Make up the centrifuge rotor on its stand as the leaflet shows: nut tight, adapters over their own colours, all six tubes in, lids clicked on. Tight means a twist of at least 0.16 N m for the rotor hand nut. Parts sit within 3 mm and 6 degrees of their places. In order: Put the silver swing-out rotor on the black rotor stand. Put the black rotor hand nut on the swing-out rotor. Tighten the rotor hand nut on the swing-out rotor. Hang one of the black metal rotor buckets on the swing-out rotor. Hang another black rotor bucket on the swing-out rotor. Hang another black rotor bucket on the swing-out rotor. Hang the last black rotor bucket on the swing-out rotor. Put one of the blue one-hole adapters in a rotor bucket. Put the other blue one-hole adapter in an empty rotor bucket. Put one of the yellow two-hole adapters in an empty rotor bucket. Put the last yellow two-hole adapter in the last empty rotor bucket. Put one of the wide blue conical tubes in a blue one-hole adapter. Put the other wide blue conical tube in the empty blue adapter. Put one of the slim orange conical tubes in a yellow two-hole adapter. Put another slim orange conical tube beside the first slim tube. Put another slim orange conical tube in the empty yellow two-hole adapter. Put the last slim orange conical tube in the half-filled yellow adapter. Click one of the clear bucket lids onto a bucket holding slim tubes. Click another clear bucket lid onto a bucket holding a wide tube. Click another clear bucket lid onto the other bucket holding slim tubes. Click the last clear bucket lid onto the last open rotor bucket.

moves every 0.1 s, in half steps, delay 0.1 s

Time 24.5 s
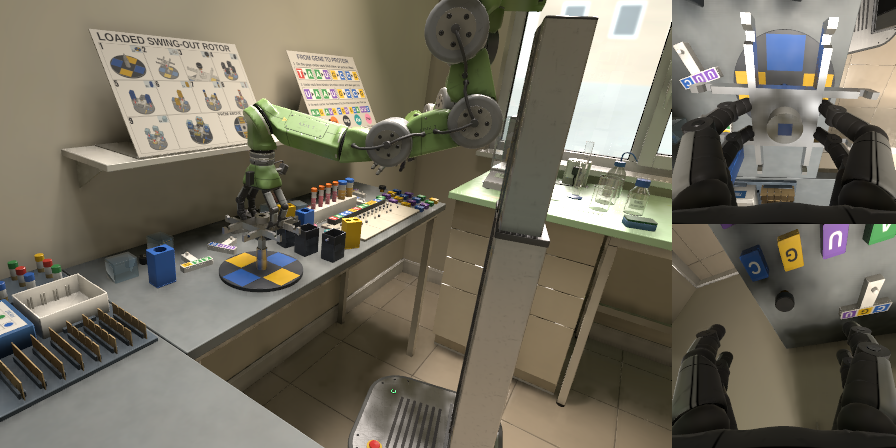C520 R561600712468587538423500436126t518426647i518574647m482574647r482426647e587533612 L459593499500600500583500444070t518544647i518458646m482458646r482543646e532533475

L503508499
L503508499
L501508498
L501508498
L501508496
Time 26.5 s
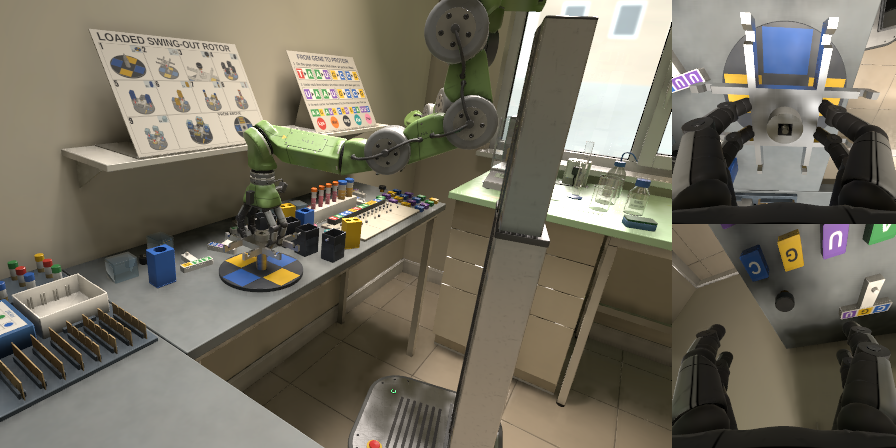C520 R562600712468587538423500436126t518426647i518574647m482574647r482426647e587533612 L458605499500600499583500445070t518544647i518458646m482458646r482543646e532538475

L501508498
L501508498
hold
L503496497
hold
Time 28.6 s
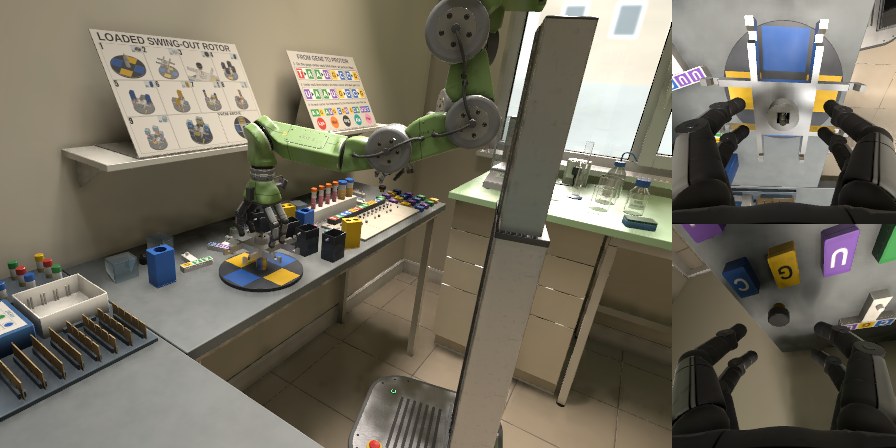C520 R560610710462582544425500434069t518453647i518539647m482539647r482461647e588539608 L458600496499600499583500445087t518552647i518449646m482449647r482551647e533536474

Rt500509500i500495500m500495500r500505500 L495478425
Rt500509500i500495500m500495500r500505500 L494478405
Rt500500499i500497499m500497499r500503499 L494478395
Rt500512498i500480495m500480495r500520495 L492478394
Rt500503500i500499500m500499500r500501500 L491478396
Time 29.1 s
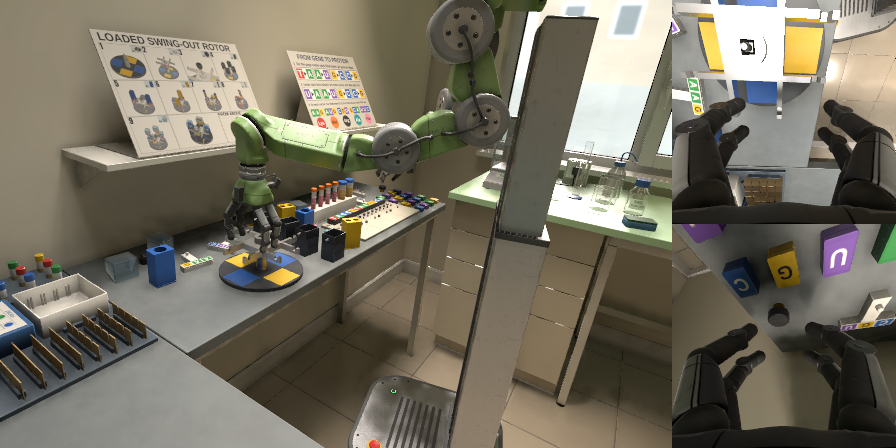C520 R560610710462582544425500434048t518463646i518528646m482528646r482472646e588539608 L456595472499600500583500445087t518552647i518449646m482449647r482551647e534535468

Rt500505501 L491478396
Rt500501501 L494478395
L494478395
L493478396
L491476396
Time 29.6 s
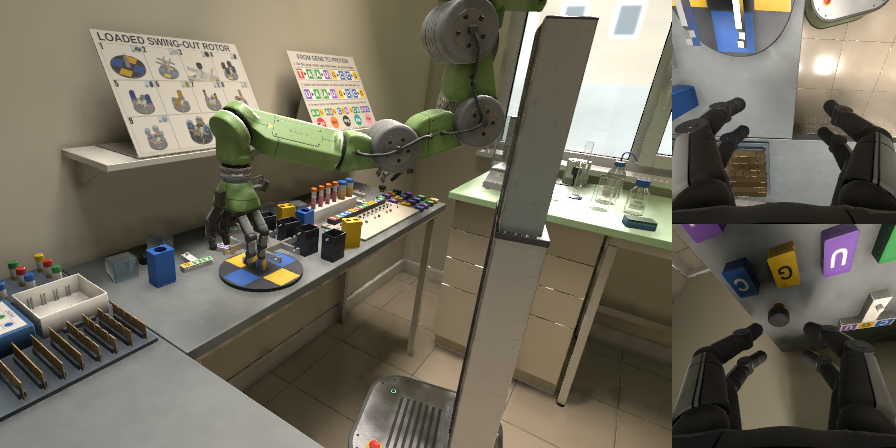C520 R560610710462582543425500434045t518469647i518530647m482530647r482470647e588539608 L454589444500600500583500445087t518552647i518449646m482449647r482551647e529532461

L491476396
L492478398
L495482408e470492462
Re500504500 L495482421e473494466
L498486444
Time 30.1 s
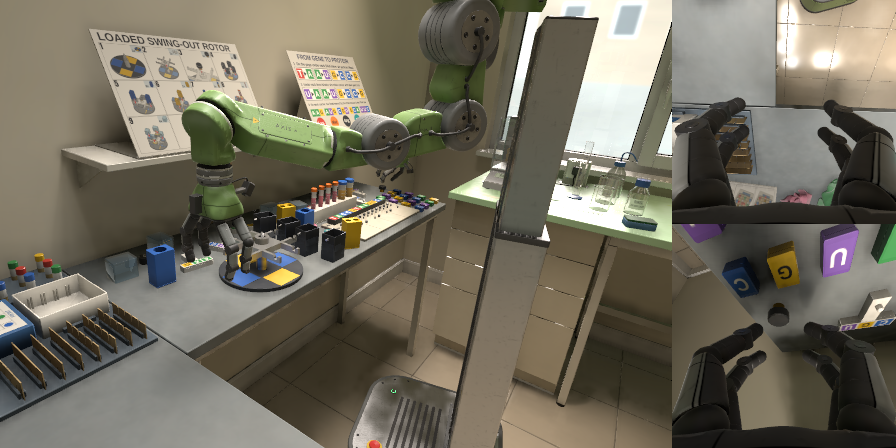C520 R560610709462582544425500434045t518469647i518530647m482530647r482470647e588540608 L452584419500600500583500445087t518552647i518449646m482449647r482551647e521529451

L498490467
L501496486
L501498496500500500500
hold
hold
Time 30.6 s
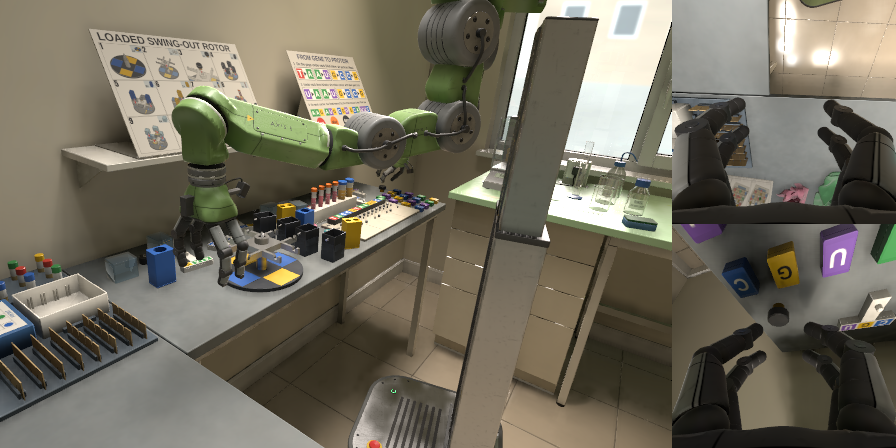C520 R560610710462582544425500434045t518469647i518530647m482530647r482470647e588539608 L451582415500600500583500445087t518552647i518449646m482449647r482551647e520529449

hold
R503508508
R502518518
R494532526
R485544526
R485536522
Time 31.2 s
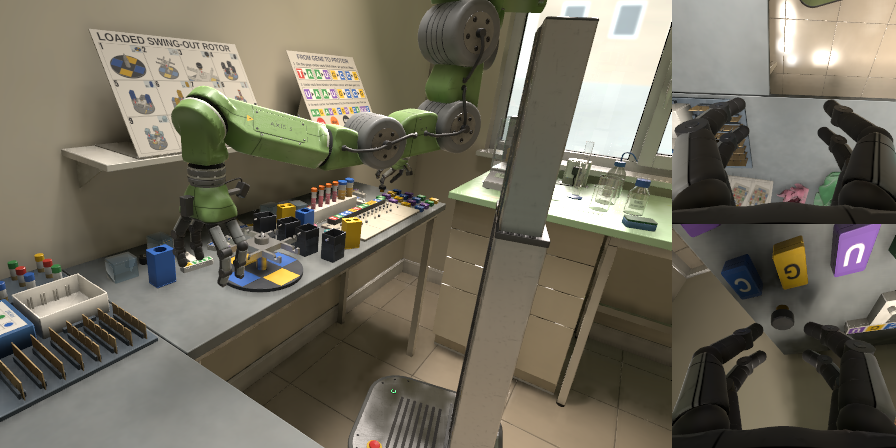C520 R559615714462582543425500434045t518469647i518530647m482530647r482470647e587537616 L451582415500600500583500445087t518552647i518449646m482449647r482551647e520529449

R489522513500500500500e492476536
R495508502e495482519 L501500496
Re498494506
hold
hold
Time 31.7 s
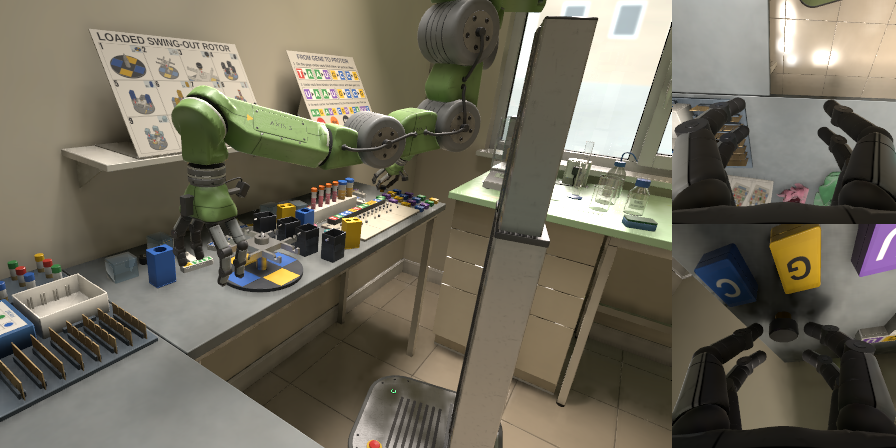C520 R557620716462582543425500434045t518469647i518530647m482530647r482470647e586534620 L451582415500600500583500445087t518552647i518449646m482449647r482551647e520528449

hold
hold
hold
Rt500504500i500497500m500497500r500503500
Rt500506500i500495500m500494500r500506500
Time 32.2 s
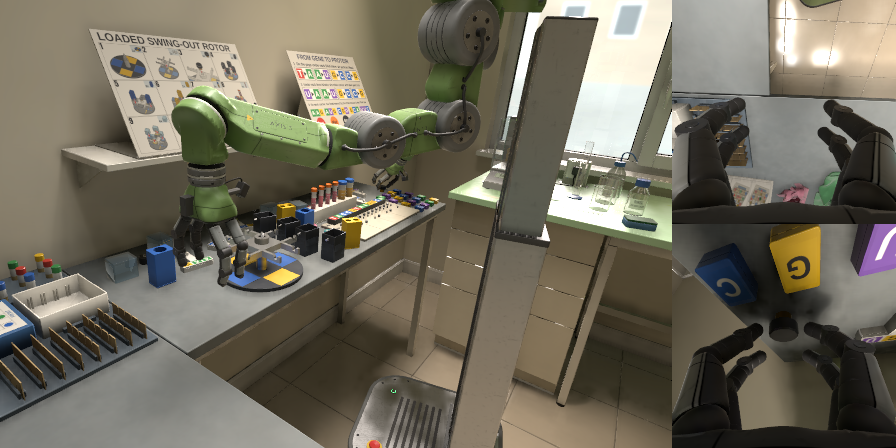C520 R557620716462582543425500434044t518470647i518530647m482530647r482470647e586534620 L451582415500600500583500445087t518552647i518449646m482449647r482551647e520528449

Rt500506500i500495500
Rt500506500i500494500m500494500r500506500
Rt500505500i500495500m500494500r500506500
Rt500503499i500497499m500497499r500503499
Rt500507498i500490497m500490497r500510497
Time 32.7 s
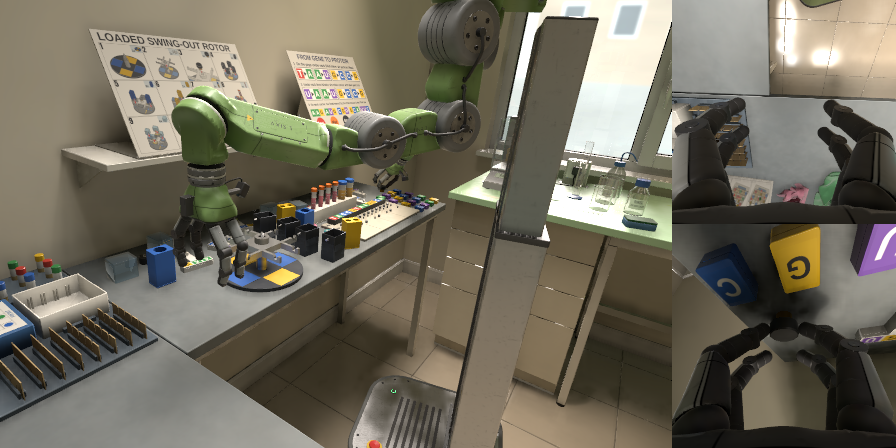C520 R557620716462582543425500434030t518478647i518524647m482522647r482478647e586534620 L451582415500600500583500445087t518552647i518449646m482449647r482551647e520528449

Rt500512495i500482494m500485494r500515494
Rt500514495i500480493m500483494r500517494
Rt500515495i500479493
Rt500512496i500482494m500496499r500504499
Rt500510497i500486495m500502501r500498501
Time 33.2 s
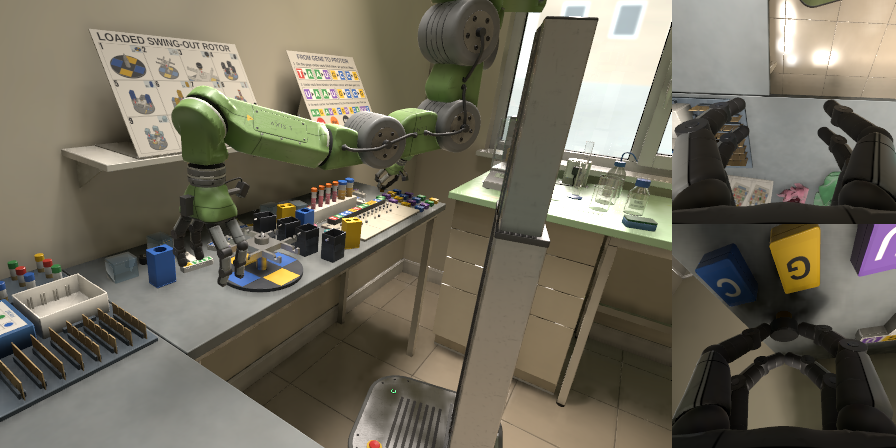C520 R557620716462582543425500434027t518479646i518523646m482507642r482493642e586534620 L451582415500600500583500445087t518552647i518449646m482449647r482551647e520528449

Rt500507498i500489497m500505502r500495502
Rt500506499i500491498m500507503r500493503
R501496498t500505499i500493499m500507503r500493503
R495484492t500504499i500494499m500506502r500494502
R484472481500498500500i500495499m500505502r500495502
R465464458t500503499i500495499m500504501r500496501e488528442
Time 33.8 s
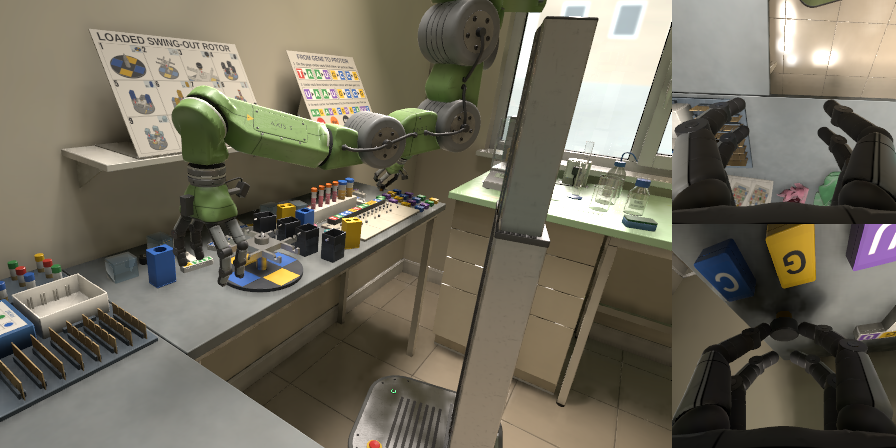C520 R556617715462582543425500434029t518479647i518524647m482516645r482484645e585535617 L451582415500600499583500445087t518552647i518449646m482449647r482551647e520528449

R445456438500496500500i500496499m500503501r500497501
R434456427500496500500t500502499
R429460423500494500500
R427464422499494502500t500504499i500495499
R429468423499494502500t500506499i500492498m500497499r500503499
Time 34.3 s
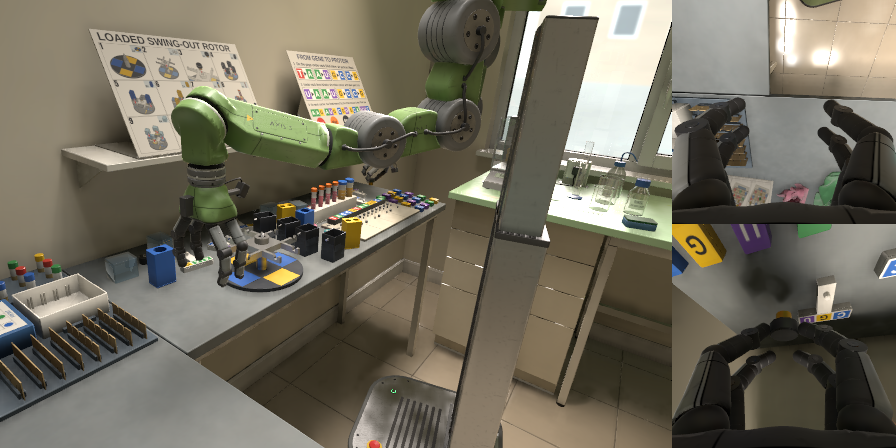C520 R538606696461582542427500431029t518478647i518524647m482518646r482482646e581542597 L451582414500600500583500445087t518552647i518449646m482449647r482551647e520528449

R430472421499494502500t500508498i500489497m500494498r500506498
R431478419t500507498m500495498r500505498
R430480417499496502500t500505498i500492497m500499499r500501499
R432482415500494500500t500504499i500493498m500502501r500498501
R432486415500494500500t500503499i500495498m500504501r500496501
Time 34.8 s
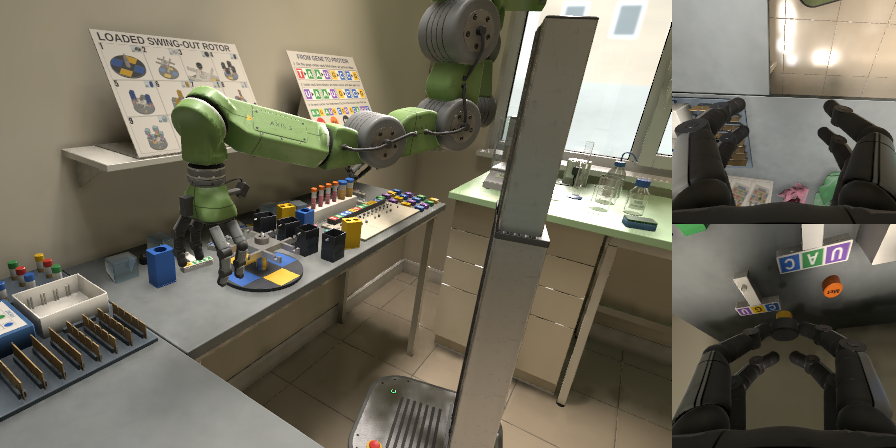C520 R519600675459582540430501429028t518479647i518523647m482514644r482485644e579543581 L451582414500600500583500445087t518552647i518449646m482449647r482551647e520528449

R432488415499494502500i500495499m500504501r500496501
R435490414t500503499i500496499m500503501r500497501
R435492414497496501500i500495499
R435494412497496501500t500505499i500492498m500498500r500502500
R437494413499496502500t500506498i500491498m500496499r500504499
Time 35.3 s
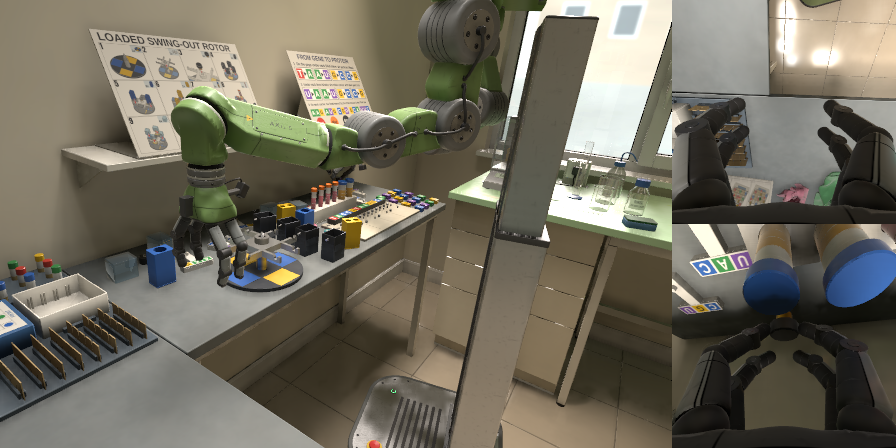C520 R500598651458582539433500426029t518478647i518523647m482518646r482482646e580544571 L451582414500600500583500445087t518552647i518449646m482449647r482551647e520528449

R438496411500496500500
R438498411500496500500i500493498m500499499r500501499
R438498411499496502500t500504499i500494498m500501500r500499500
R441496410499496502500m500503501r500498501
R445494410t500503499i500495499r500497501
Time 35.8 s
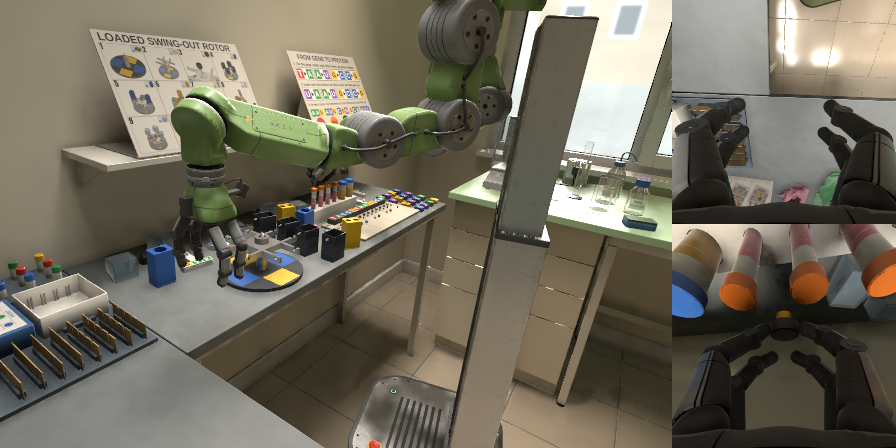C520 R483597627457582538435500424029t518479647i518524647m482516645r482484645e578543566 L451583414500600500583500445087t518552647i518449646m482449647r482551647e520528449

R447494406
R449492405497498501500
R454492403
R457488402t500504499i500493498m500499500r500501500
R464488400t500505499i500492498r500502500
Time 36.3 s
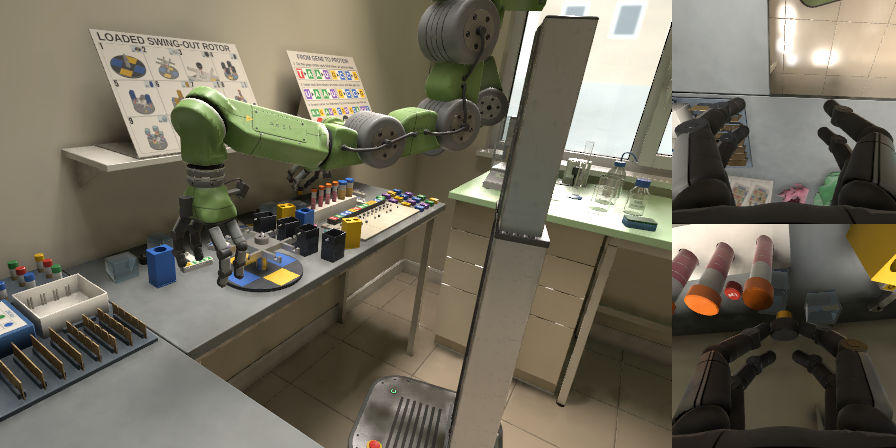C520 R469595601456582537435500424029t518479647i518524647m482517646r482482646e573542563 L451583414500600500583500445087t518552647i518449646m482449647r482551647e520528449

R468484400500500500500m500498500
R474484397500502500500i500493498
R478480397498504499500t500504499i500494499m500501500r500499500
R485478395498504499500t500503499i500495499
R491478396497504501500m500502500r500498500
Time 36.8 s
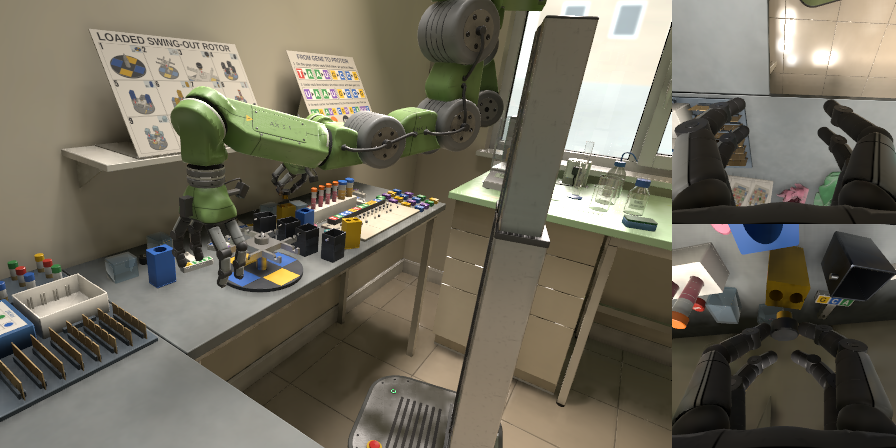C520 R462591573457582539433500426029t518479647i518524647m482517646r482483646e565539557 L451583414500600500583500445087t518552647i518449646m482449647r482551647e520528449

R497478393497504501500i500495499m500502500
R497480393498506499500i500496499
R497484393500506500500t500502499r500499500
R495488391500506500500
R495492391498506499500t500503499i500495498
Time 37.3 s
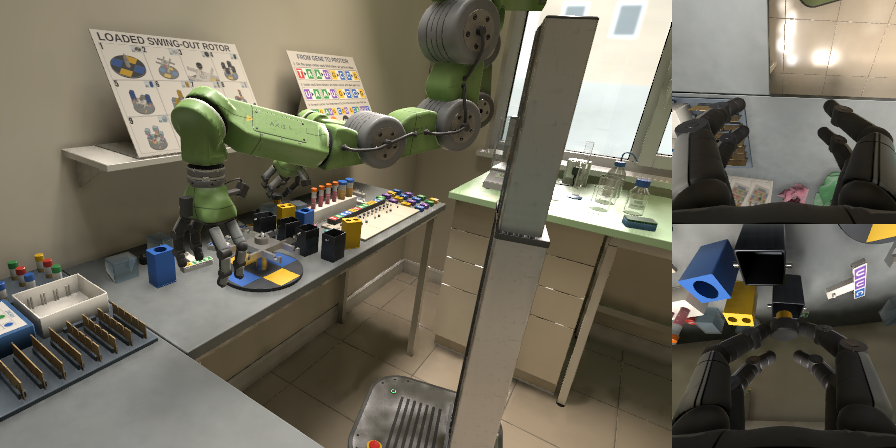C520 R460586543459581541429500429029t518478647i518524647m482519646r482481646e557535547 L451583414500600500583500445087t518552647i518449646m482449647r482551647e520528449

R497494393498504499500t500506498i500491497m500496499r500504499
R498496394498504499500t500509498i500488497m500492498r500508498
R497500392498504499500t500510497i500487496m500491497r500509497
R497502393498504499500t500509497m500495498r500505498
R499504403497504501500t500506498i500490497m500501500r500499500
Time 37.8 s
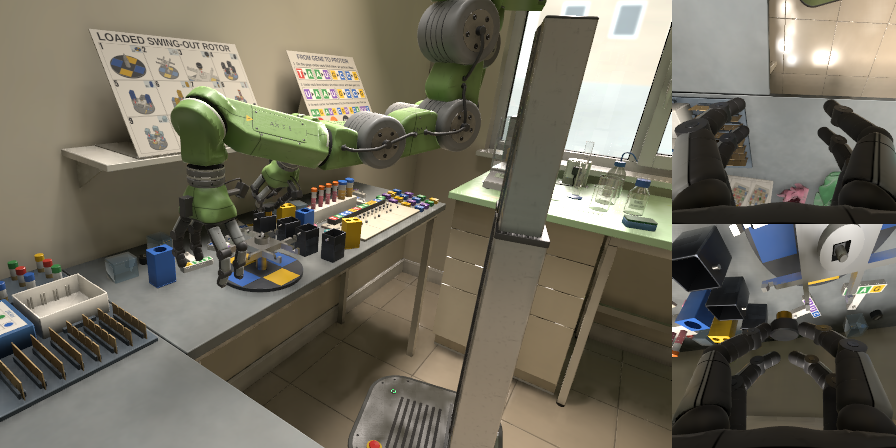C520 R458586514462582543426501433027t518479647i518523647m482511643r482489643e546527530 L451583414500600500583500445087t518552647i518449646m482449647r482551647e520528449

R500504418497504501500t500505499i500492498m500504502r500496502
R498504444t500504499i500493498m500505502r500495502
R500502466t500503499i500494499m500505502r500495502
R503500486500500500500i500495499
Rt500503499m500503501r500497501
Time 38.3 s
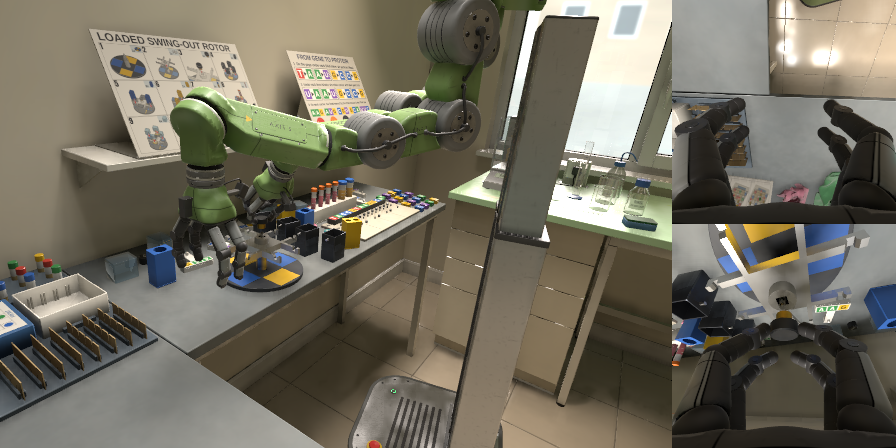C520 R457588500463582544424500435029t518478647i518523647m482516646r482484646e540521520 L451583414500600500583500445087t518552647i518449646m482449647r482551647e520528449

Ri500496499
Rm500502500r500498500
hold
Rt500502499
Rt500503499
Rt500505499i500493498m500498500r500502500
Rm500497499r500503499
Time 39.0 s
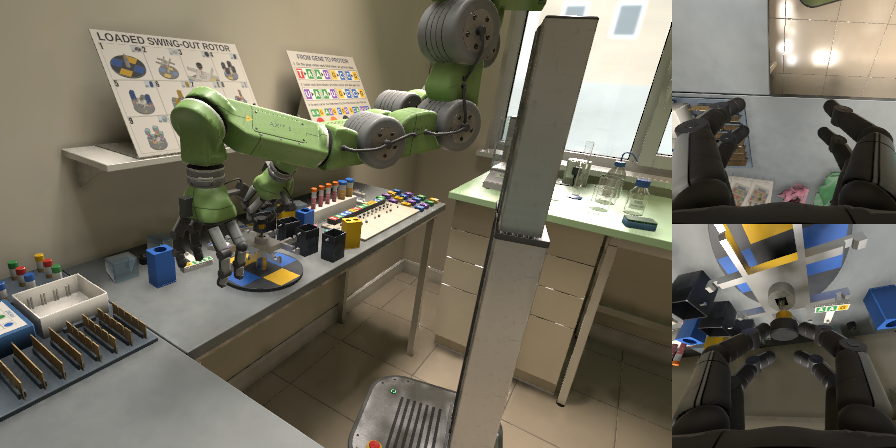C520 R457588500462582544424500435029t518478647i518523647m482519646r482481646e540521520 L451583414500600500583500445087t518552647i518449646m482449647r482551647e520528449

hold
hold
hold
R503498503
R505498504t500504499i500494499m500501501r500499501
R505498504t500503499i500495499m500502501r500498501
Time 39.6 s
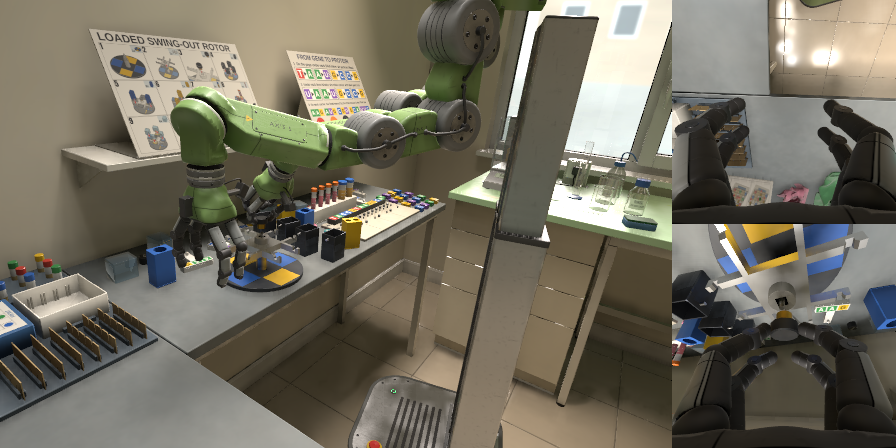C520 R458588500462582544424500435028t518479647i518523647m482516645r482484645e541521520 L451583414500600500583500445087t518552647i518449646m482449647r482551647e520528449

hold
hold
R504500501t500502499i500496499m500501500r500498500
R505504504m500501500
R507508505
R507508505t500504499i500495498r500501500
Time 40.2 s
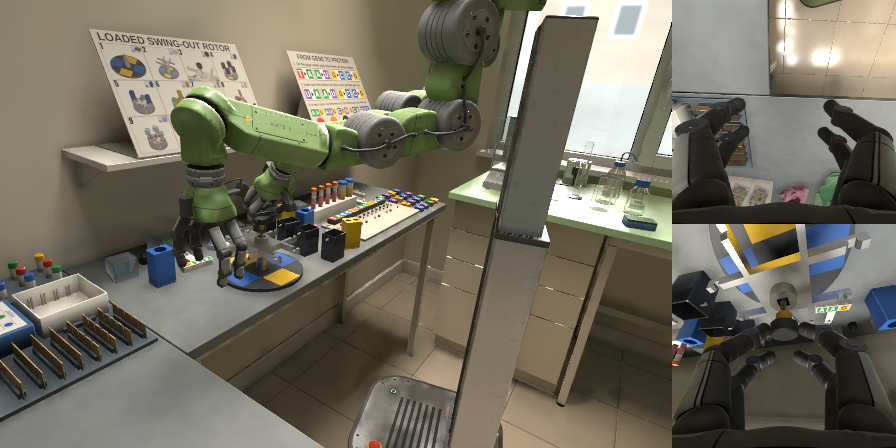C520 R458588501462582544424500435029t518478647i518524647m482518646r482481646e541522521 L451583414500600500583500445087t518552647i518449646m482449647r482551647e520528449

R506510502t500505498i500492497m500497499r500503499
R504510501t500505499i500493498
R504510501
R504510501497500501500
R504510501
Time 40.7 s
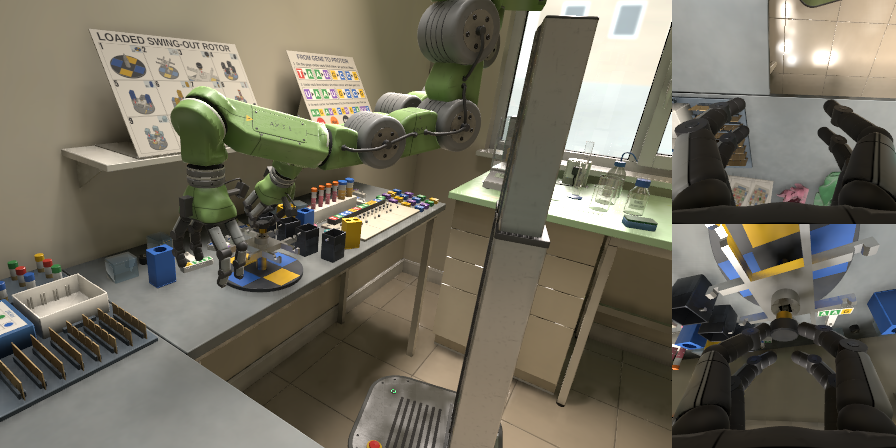C520 R458591501462582543424500435028t518479647i518523647m482516645r482483645e541523521 L451583414500600500583500445087t518552647i518449646m482449647r482551647e520528449

R503508503500500500500
hold
Rt500502499i500494498m500501500r500499500
Ri500494499m500502501r500499501
Ri500495499r500498501
Rt500501500i500497500r500499501
Rt500501500i500499500m500499499r500501499
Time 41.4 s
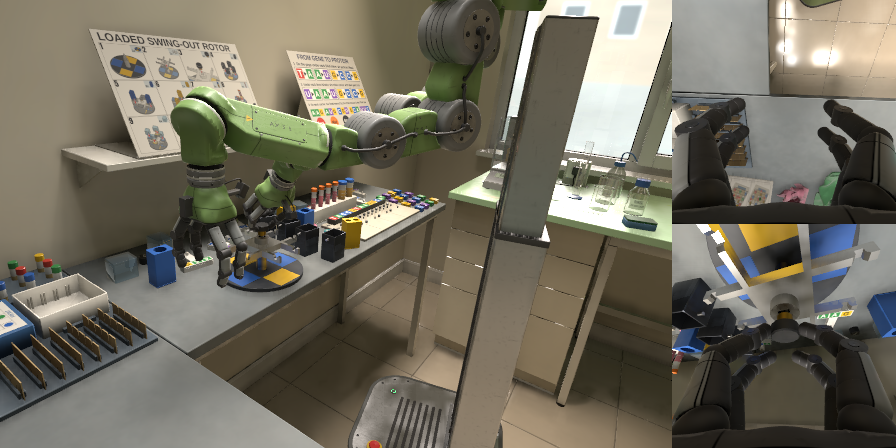C520 R458593500462582543424499435029t518479647i518524647m482517646r482482646e541523521 L451583414500600500583500445087t518552647i518449646m482449647r482551647e520528449

Rt500499500i500501500m500499499r500500499
Rt500498500i500502500m500501499r500499499
Rt500497500i500502500m500503500r500497500
Rt500497500i500502500m500504500r500497500
Rt500493500i500507500m500509501r500491501
Rm500509501r500491501
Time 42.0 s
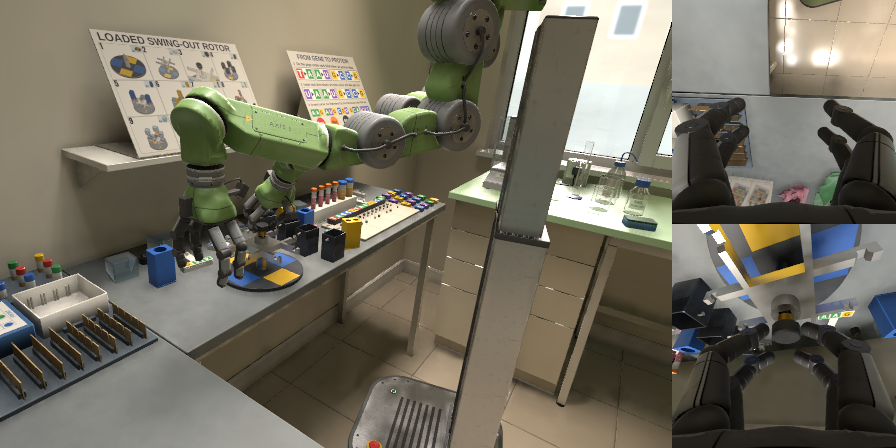C520 R458593501462582543424500435037t518475647i518528647m482521645r482479645e541523521 L451583414500600500583500445087t518552647i518449646m482449647r482551647e520528449

Ri500503499m500508501
Ri500499500m500505501r500496501
Ri500497500
Ri500498500
Rr500499500
hold
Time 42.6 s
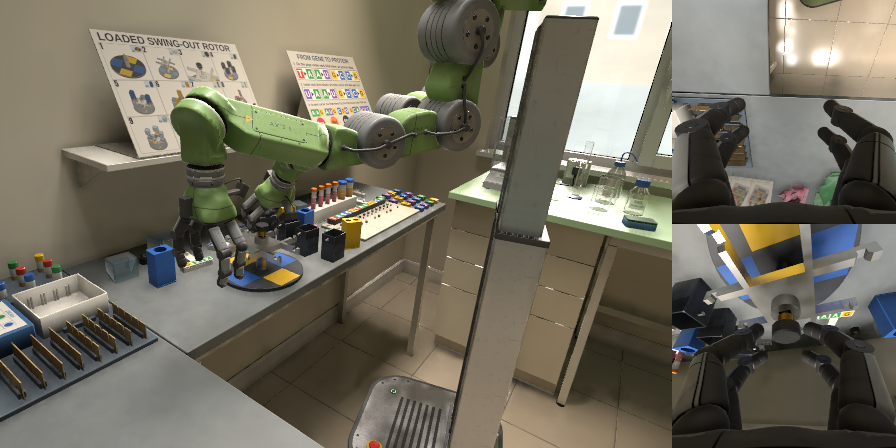C520 R458593501462582543424500435043t518471647i518530647m482529647r482471647e541523521 L451583414500600500583500445087t518552647i518449646m482449647r482551647e520528449

R502498501498500499500
R502498501493500495500
R504498501487500489500
R503500503481500482500
R503502503474500479500e481494521
R502502501471500476500e478496524
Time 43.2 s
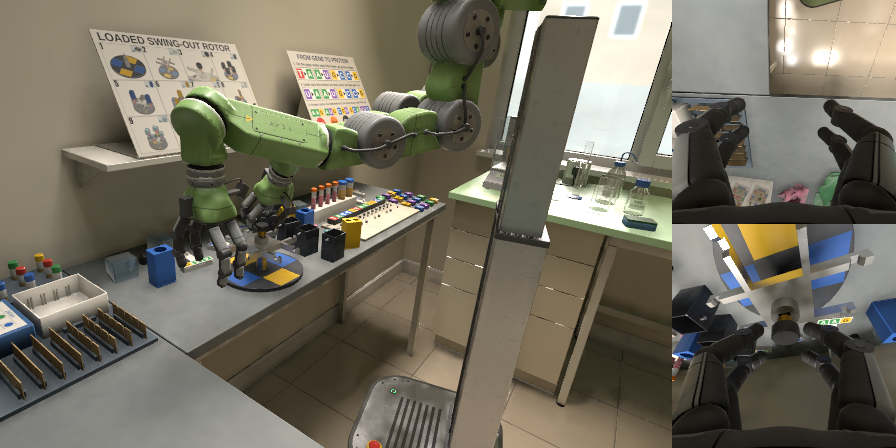C520 R458594500471590534424500435043t518471647i518530647m482529647r482471646e538522524 L451583414500600500583500445087t518552647i518449646m482449647r482551647e520528449

R502500501471500476500
R502500501471500476500
R502500501473500476500
R504502501475500477500
R504500501479500481500
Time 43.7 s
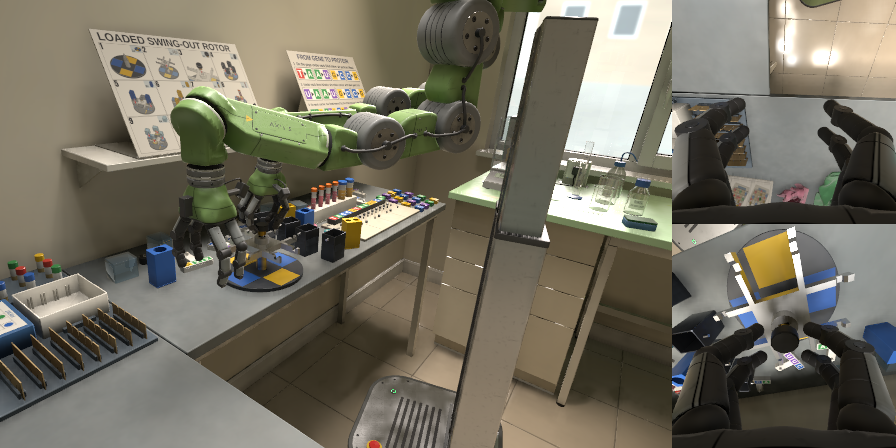C520 R459595499492599509424499435043t518471647i518530647m482529647r482471646e531518530 L451583414500600500583500445087t518552647i518449646m482449647r482551647e520529449

R503500503487500489500
R501498503493500495500
R506500502497500497500
hold
hold
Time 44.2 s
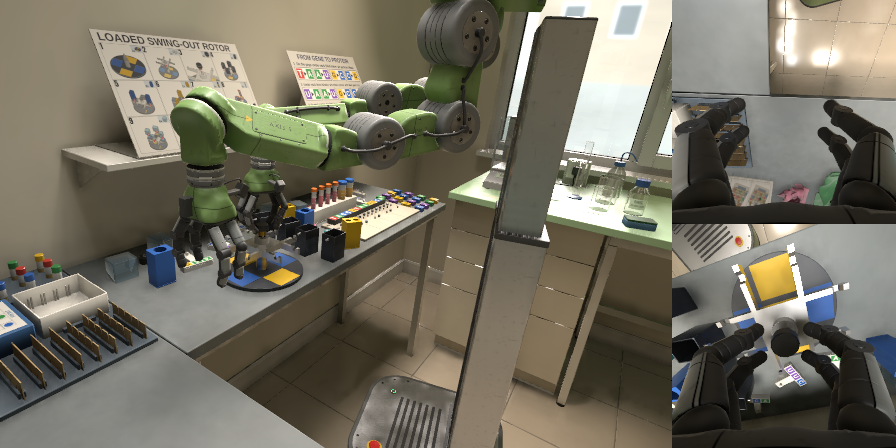C520 R459595499500600500424500435043t518471647i518530647m482529647r482471646e528516531 L451583414500600500583500445087t518552647i518449646m482449647r482551647e520529449

hold
R502498501499460502500t500505500i500495500m500495500r500505500
R502498501499418502500
R504498501500404500500t500505500i500495500m500495500
R504498501500402500500t500505500i500495500m500495500r500505500
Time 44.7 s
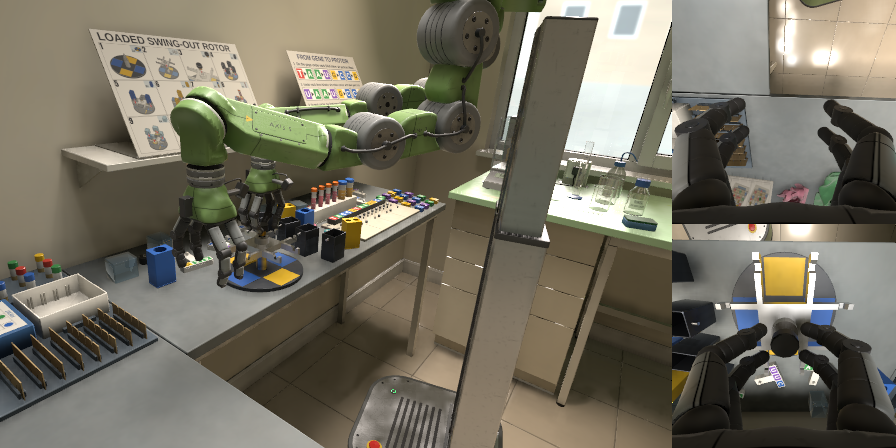C520 R459595499500600500462500408034t518475647i518525647m482525647r482475646e529518532 L451583414500600500583500445087t518552647i518449646m482449647r482551647e520529449

R504498501500402500500t500503499i500496499m500496499r500504499
R503500503500402500500t500508498i500489497m500489497r500511497
R503498503500402500500t500502500i500498500m500498500r500501500
R504498501500402500500t500505498i500493498m500493498r500506498
R504498500500402500500t500497501i500504502m500505502r500496502
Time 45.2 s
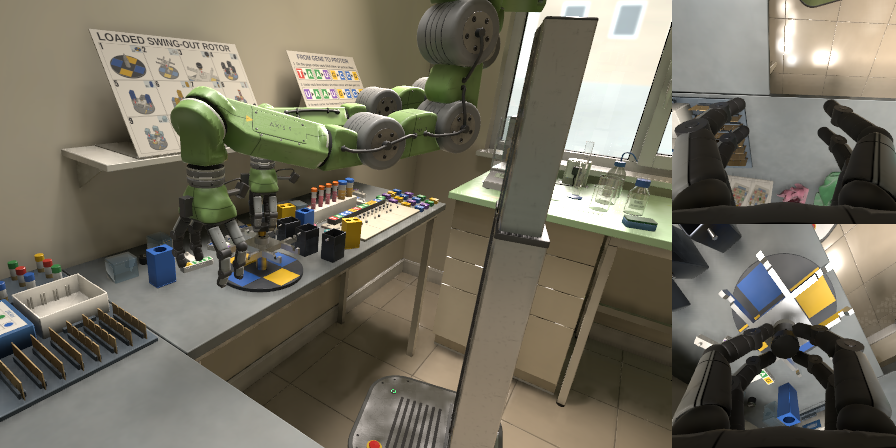C520 R459595499501600500550499414020t518482646i518518645m482518645r482482645e528521532 L451583414500600500583500445087t518552647i518449646m482449647r482551647e520529449

R504498501500408500500
R504498501499442502500m500507502
Rm500502500
R504498501
R503498503500500500500
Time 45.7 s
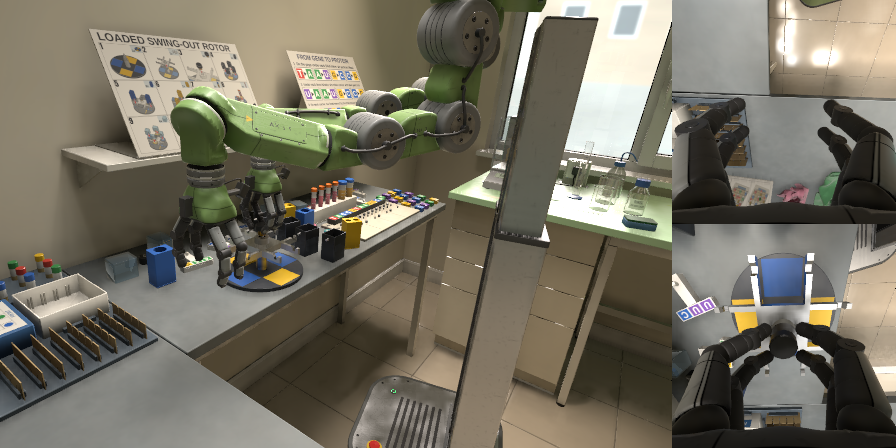C520 R459595499500600500582499443026t518479646i518521647m482522647r482479647e529522532 L451583414500600500583500445087t518552647i518449646m482449647r482551647e520529449

hold
hold
Rt500502500i500496500m500498500r500503500
Rt500505500i500494500m500496500r500505500
R504496501m500496500r500505500
Rt500505500i500494500m500496500r500505500
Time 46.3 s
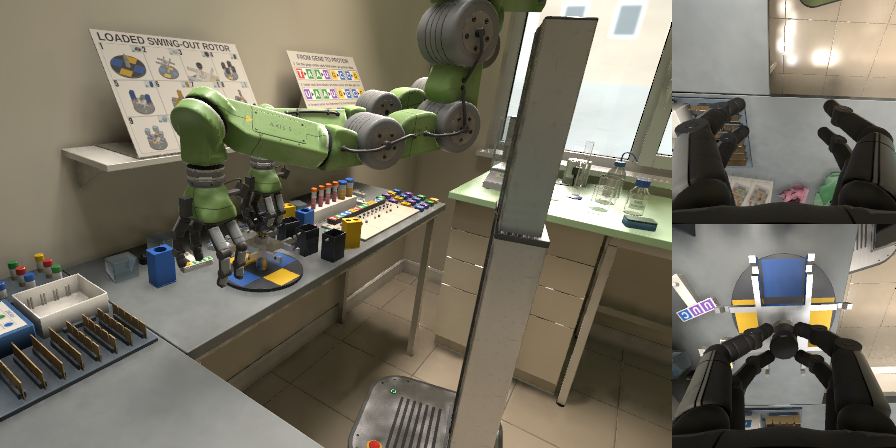C520 R459595499501600500582499443017t518483646i518517647m482519646r482482647e529522532 L451583414500600500583500445087t518552647i518449646m482449647r482551647e520529449

Rt500505500i500494500m500496500r500505500
Rt500505500i500494499m500496500r500501499
Rt500505500i500494499m500501500r500500499
Rt500502500i500494499m500501500
Rt500499500i500494500
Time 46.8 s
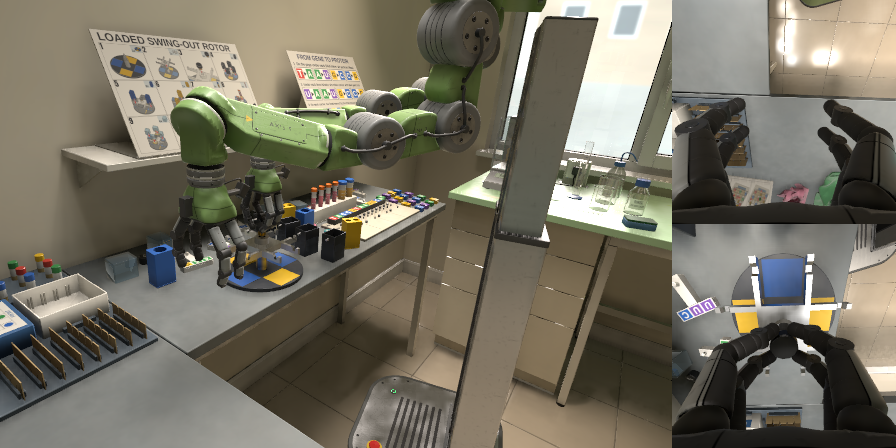C520 R459595499501600500582499443006t518488647i518511647m482518647r482483647e529522532 L451583414500600500583500445087t518552647i518449646m482449647r482551647e520529449

Ri500494500
Rt500502499i500497498m500498499
R502498501t500508497i500491495m500491497r500509497
Rt500513495i500484491m500484494r500517494
R502498501t500514494i500480489m500480492r500521491
Rt500508496i500487494m500487495r500513495
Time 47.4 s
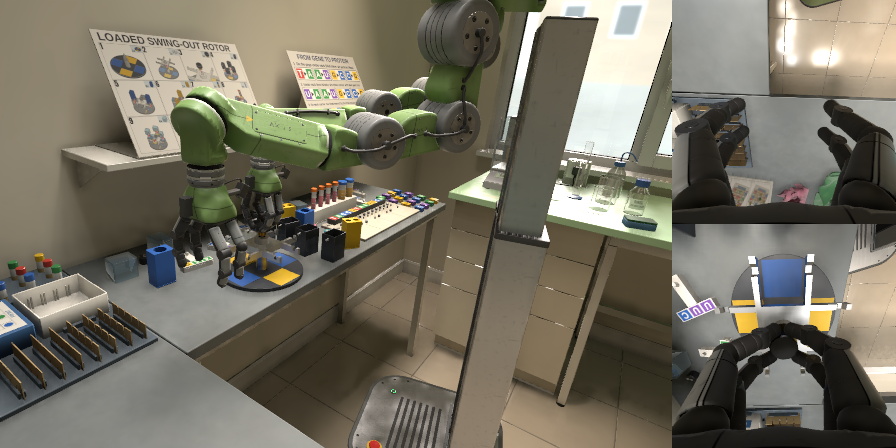C520 R459595499501600500582499443000t519492645i518507646m482515646r482485646e529522532 L451583414500600500583500445087t518552647i518449646m482449647r482551647e520529449

Rt500507497i500486493m500486494r500515494
R502496501500508500500t499508496i500484492m500484493r500517493
R502498501500548500500t499509495i500482491m500482492r500519492
R502498501500592500500t499507497i500485493m500485494r500516494
R502498501500614500500t499508496i500484492m500483493r500517493
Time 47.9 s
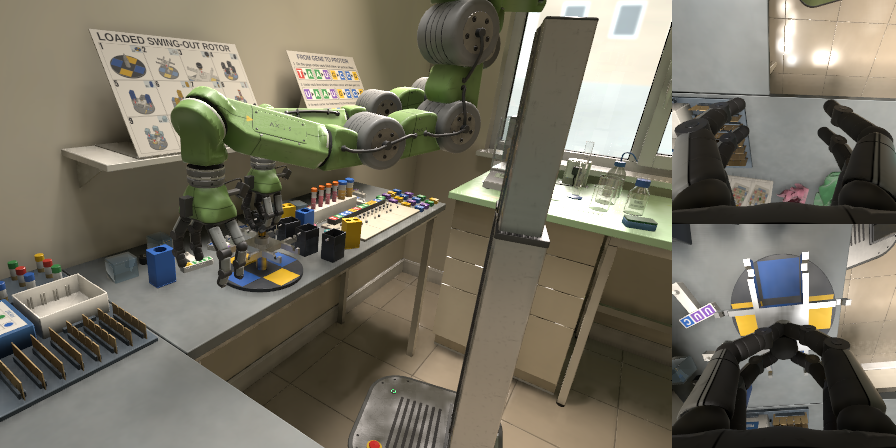C520 R459595499501600499567499425000t519494645i518506645m482514646r482485646e529521532 L451583414500600500583500445087t518552647i518449646m482449647r482551647e520529449

R502498501500616500500t499509495i500483491r500518492
R501498503500618500500
R501498503500618500500
R500498504500618500500
R500498504500620500500
